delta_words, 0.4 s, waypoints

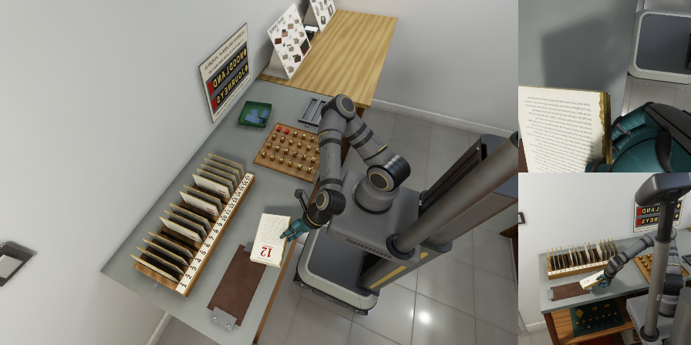R 54 772 303, -83 44 -34, 38 90 23, 10, tips 13 32 103, 18 55 104, 3 53 104. Base. Camera 887, -3 81 59, 100 4 0

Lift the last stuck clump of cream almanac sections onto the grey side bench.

R up 1 tipaway 0 close 10t500518492i500489496m500494498 B490400501
